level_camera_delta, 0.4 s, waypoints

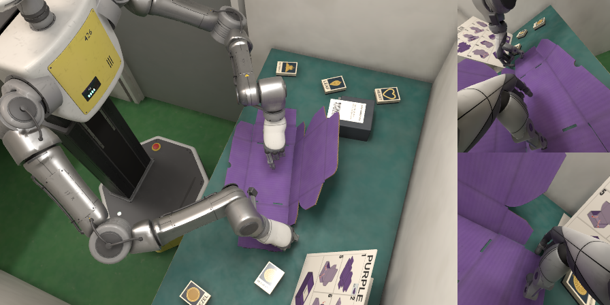R -13 1178 342, -15 98 13, 95 18 -26, 29, tips 15 20 123, 16 82 124, 7 47 81, -11 44 71. L -6 1142 616, 5 99 14, 3 -14 99, 63, tips 10 3 134, 17 -105 135, 7 -47 80, -11 -44 71. Base. Camera 1188, -12 87 47, 99 13 0

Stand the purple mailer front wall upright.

R461501506499508501499t500499500i500499500m500499500r500500500 L500500500500500500499t500500500i500500500m500500500r500500500 B500500500
